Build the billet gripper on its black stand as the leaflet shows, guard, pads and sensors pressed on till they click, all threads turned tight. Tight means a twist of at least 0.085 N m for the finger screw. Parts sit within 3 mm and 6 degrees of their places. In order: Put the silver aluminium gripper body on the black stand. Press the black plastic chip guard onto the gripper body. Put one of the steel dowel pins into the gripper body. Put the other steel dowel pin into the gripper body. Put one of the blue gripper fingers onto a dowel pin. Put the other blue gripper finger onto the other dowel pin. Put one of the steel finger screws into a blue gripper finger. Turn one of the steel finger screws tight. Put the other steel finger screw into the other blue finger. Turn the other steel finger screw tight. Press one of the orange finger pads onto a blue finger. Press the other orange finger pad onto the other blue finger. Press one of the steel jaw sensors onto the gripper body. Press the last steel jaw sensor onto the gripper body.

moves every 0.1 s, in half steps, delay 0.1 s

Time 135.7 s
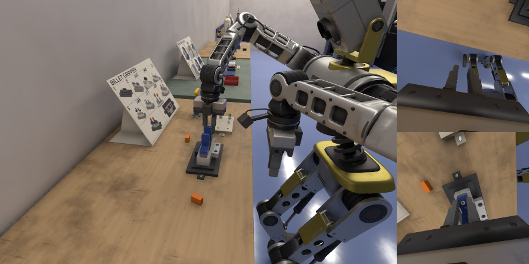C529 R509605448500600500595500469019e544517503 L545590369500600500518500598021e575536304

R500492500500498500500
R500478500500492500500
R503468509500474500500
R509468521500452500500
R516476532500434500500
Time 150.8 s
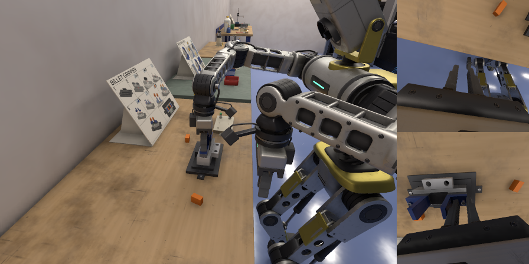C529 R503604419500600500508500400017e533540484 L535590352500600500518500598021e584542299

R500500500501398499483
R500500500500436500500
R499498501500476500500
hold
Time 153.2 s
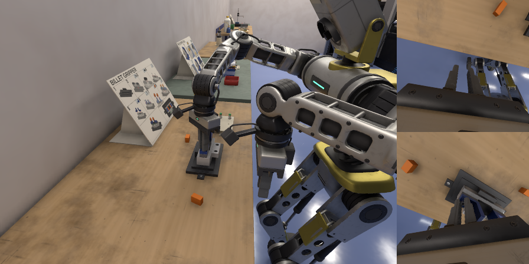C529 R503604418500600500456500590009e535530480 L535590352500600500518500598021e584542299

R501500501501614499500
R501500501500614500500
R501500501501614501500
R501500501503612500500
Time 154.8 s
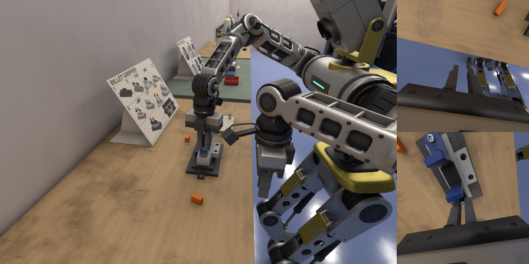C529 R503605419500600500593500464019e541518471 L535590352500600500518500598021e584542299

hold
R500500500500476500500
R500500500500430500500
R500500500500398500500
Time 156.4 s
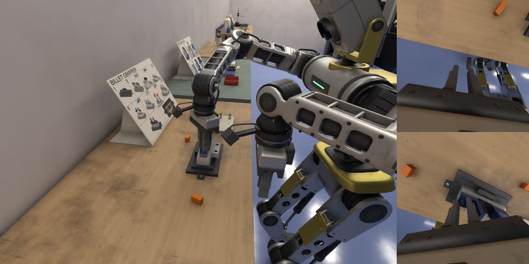C529 R503604419500600500445500583017e535531480 L535590352500600500518500598021e584542299

R501500499500386500500
R500500500500386500500
R500500500500386500500e497510503
R500502500500388500500
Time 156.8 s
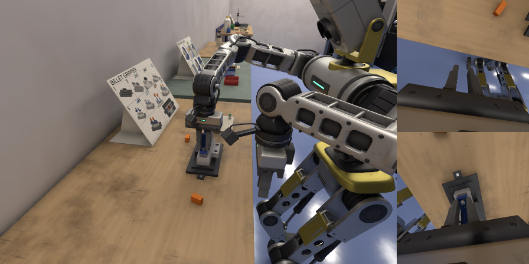C529 R503604419500600500401500515017e534535482 L535590352500600500518500598021e584542299

R500500500500388500500
R500500500501386499500
R500500500501386499500
R500500500500386500500
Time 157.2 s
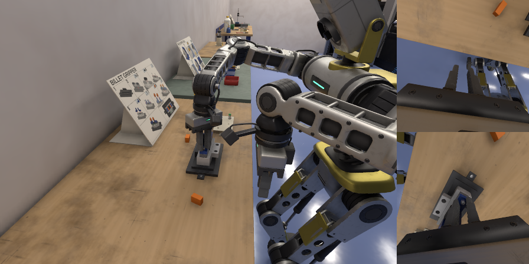C529 R503604419500600500423500437017e534537483 L535590352500600500518500598021e584542299

R500500500499386499500
R500500500500388500500e499506501
R500500500500388500500
R500500500500386500500
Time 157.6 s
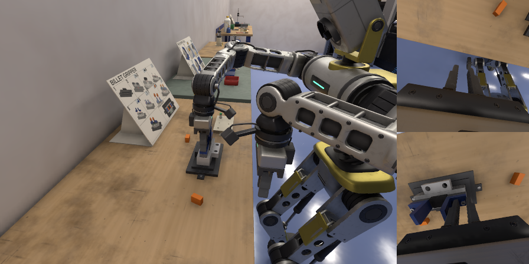C529 R503604419500600500495500400017e533540484 L535590352500600500518500598021e584542299

R500502500500386500500
R500502500500412500500
R500500500500456500500
hold
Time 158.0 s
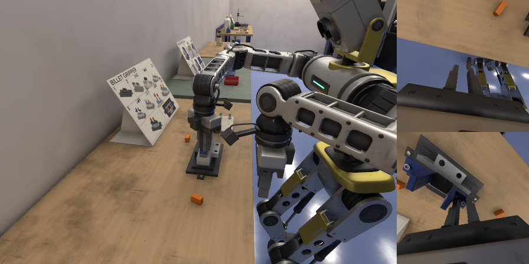C529 R503605419500600500566500425017e533542484 L535590352500600500518500598021e584542299

hold
R500500500500502500483
hold
hold
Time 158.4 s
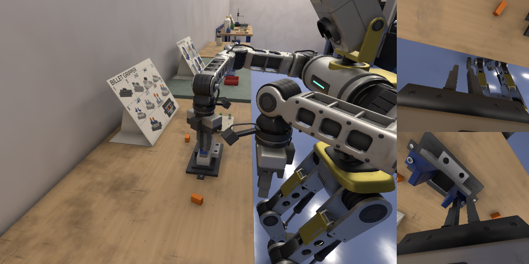C529 R503604418500600500570500429009e533542484 L535590352500600500518500598021e584542299

hold
R499500501500524500500
R499500501500568500500
R499500501500602500500e502486496
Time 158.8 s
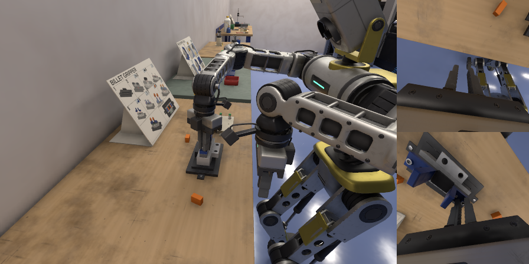C529 R503604418500600500565500424009e533542484 L535590352500600500518500598021e584542299

R499500501500614500500
R499500501500614500500
R499500501500614500500
R499500501500616500500
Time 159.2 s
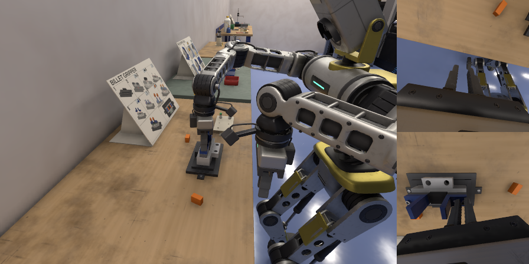C529 R504605418500600500493500400009e533540483 L535590352500600500518500598021e584542299

R499500501500616500500
R499500501500614500500e502484493
R499500501500614500500
R499500501500616500500
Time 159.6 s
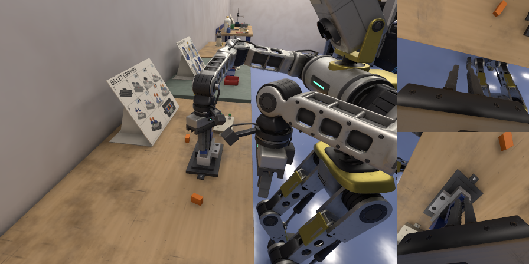C529 R503605418500600500421500438009e534537483 L535590352500600500518500598021e584542299

R499500501500616500500
R499500501500614500500
R500500503501614501500
R500500503503614500500e506478492
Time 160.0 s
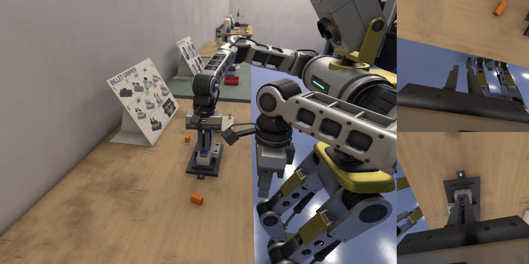C529 R503605418500600500402500517009e534535482 L535590352500600500518500598021e584542299

R500500503501614499500
R500500503500614500500
R500500503500614500500
R500500503501614499500
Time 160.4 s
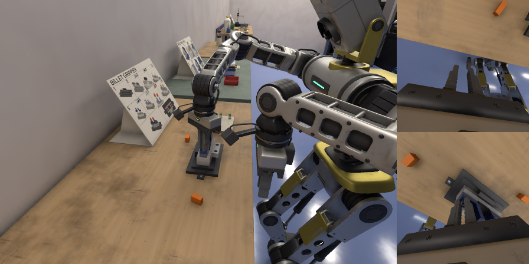C529 R503605418500600500447500585009e535531481 L535590352500600500518500598021e584542299

R501500501501614499500
R501500501503614500500e509476486
R501500501503614500500
R501500501500614500500
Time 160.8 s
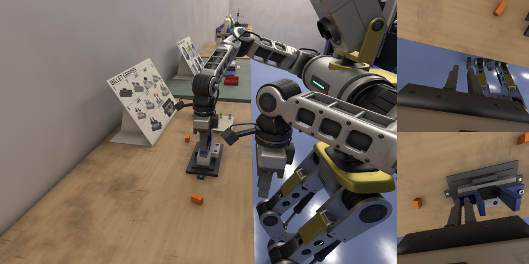C529 R503605418500600500528500596009e536527479 L535590352500600500518500598021e584542299

R500500500500614500500
R500500500501614499500
R500500500501614499500
R500500500500612500500e515472478
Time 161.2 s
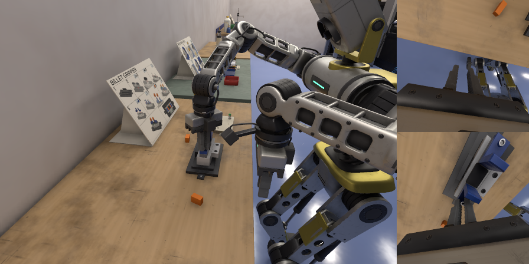C529 R503605418500600500590500543009e538523476 L535590352500600500518500598021e584542299

R500500500501612501500
R500500500501588501500
R499500501500544500500
hold
